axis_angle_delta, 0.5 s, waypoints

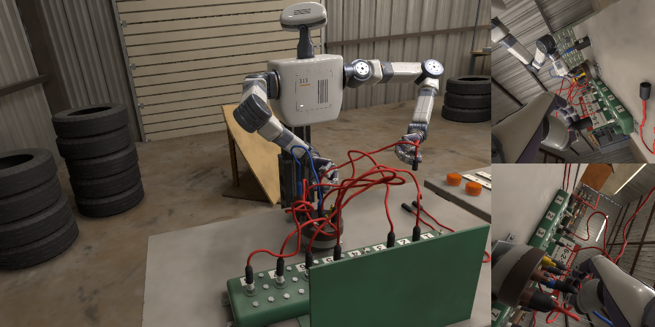R 507 -149 184, 76 -63 -17, 65 75 9, 12, tips 16 32 125, 25 59 125, 6 60 125, -10 43 56, -22 42 51. L 443 247 186, 96 -20 -21, 18 98 -12, 12, tips 13 -33 124, 24 -59 125, 6 -60 125, -10 -43 55, -22 -42 51. Base. Camera 1392 -562 674, -91 18 -37, 23 97 -9

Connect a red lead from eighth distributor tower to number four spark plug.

right position: 0.1 0.0 -2.2; rotation: 0.60 -0.78 -0.20 0.4; gripper: 0.0; thumb: 0.7 2.6 -1.0; index: -0.4 -1.7 -0.7; middle: -0.1 -0.9 -0.4; ring: 0.0 0.0 0.0; little: 0.0 0.0 0.0
left position: 0.0 0.0 0.0; gripper: 0.0; thumb: 0.5 -2.5 -0.9; index: -0.2 1.1 -0.4; middle: 0.0 1.3 -0.6; ring: 0.0 0.1 0.0; little: 0.0 0.0 0.0
base: 0.0 0.0 0.0
